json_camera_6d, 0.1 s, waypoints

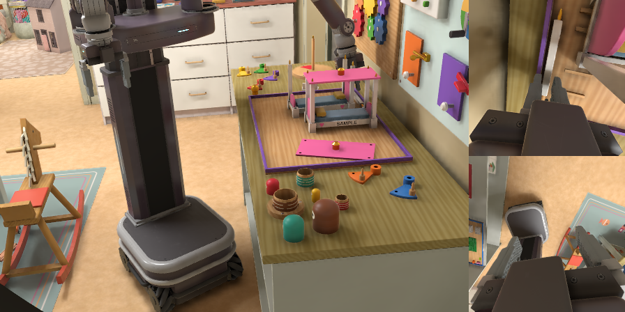R -342 -189 1344, 7 89 45, -84 30 -46, 94. L 440 -251 1819, 24 93 29, -97 23 6, 19. Base. Camera 667, -7 -89 -45
{"right": {"position": [-0.342, -0.189, 1.344], "rotation": [0.543, 0.347, -0.765, -0.837, 0.296, -0.460], "gripper": 0.094}, "left": {"position": [0.440, -0.251, 1.819], "rotation": [0.012, 0.292, -0.956, -0.970, 0.234, 0.059], "gripper": 0.019}, "base": [0.000, 0.000, 0.000]}

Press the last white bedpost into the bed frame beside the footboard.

{"right": {"position": [-0.342, -0.189, 1.344], "rotation": [0.543, 0.346, -0.765, -0.837, 0.297, -0.460], "gripper": 0.094}, "left": {"position": [0.440, -0.251, 1.819], "rotation": [0.012, 0.292, -0.956, -0.970, 0.235, 0.059], "gripper": 0.019}, "base": [0.000, 0.000, 0.000]}
